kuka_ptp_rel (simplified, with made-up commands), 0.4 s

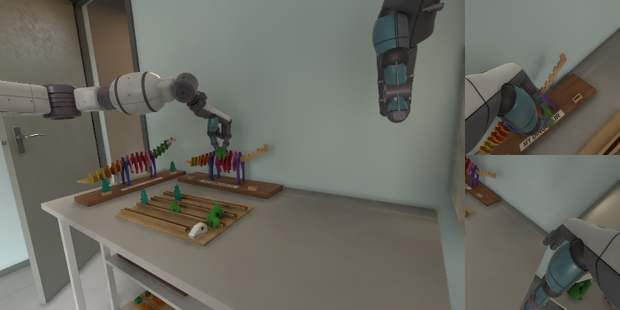R joints 44 139 -41 116 -32 21 155, 518 -620 327, 0 0 -100, 100 0 0, 119, tips 21 -14 152, 30 130 154, 6 130 155. L joints 117 22 -85 87 58 -67 51, 860 -85 201, 1 -1 -100, -95 33 -1, 3, tips 21 -40 153, 24 -71 155, 9 -56 78. Torso joints 387. Base. Camera 90 -601 338, 84 51 -18, 51 -86 -6

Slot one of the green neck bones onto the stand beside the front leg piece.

R: PTP_REL {A1 -0.01, A2 0.03, A3 0.00, A4 0.05, A5 -0.01, A6 -0.04, A7 0.02}
L: PTP_REL {A1 1.20, A2 -11.50, A3 -0.53, A4 -19.12, A5 -3.35, A6 -2.75, A7 6.99}
L: GRIP(0.0)
